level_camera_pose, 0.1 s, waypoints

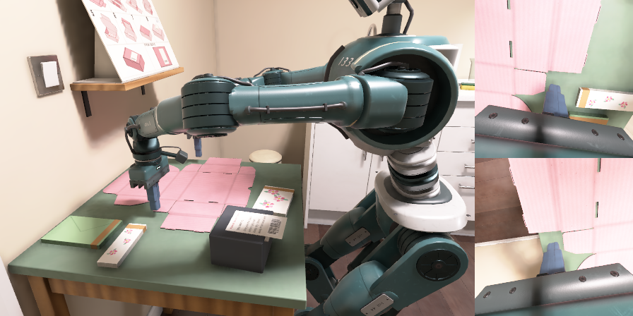R -153 399 1049, 0 100 1, -9 1 -100, 0. L -224 403 688, 1 100 -2, -26 -1 -96, 0. Base. Camera 1217, -1 37 93, 100 2 0
R462600512500600501491501400000 L444601422501600498474499404000 B500500500

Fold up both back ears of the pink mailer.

R460601513500600501491501400000 L444600422 B499500500
